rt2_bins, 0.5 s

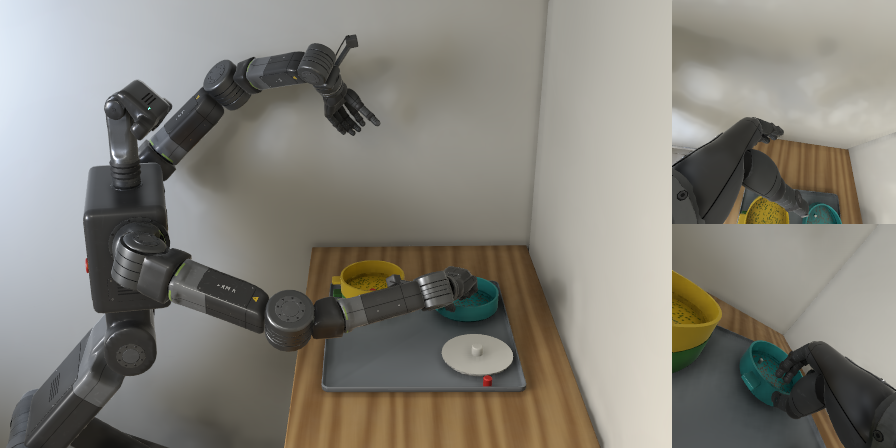R 708 -213 64, 29 35 -89, 57 68 45, 19, tips 15 30 124, 24 64 126, 6 64 125, -10 40 66, -21 39 60. L 580 66 414, 66 -20 -73, 10 -93 34, 96, tips 15 12 123, 21 -106 124, 4 -106 125, -13 -107 122, -28 -104 102. Base. Camera 112 -1762 1055, 19 88 -43, 98 -22 -3

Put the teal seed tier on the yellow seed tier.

0 128 128 109 128 128 128 241 128 134 128 128 121 128 128 122 128 128 128 128 128 128 128 128 128 128 128 128 128 0 128 128 128 128 128 128 128 128 128 128 128 128 128 128 128 128 128 128
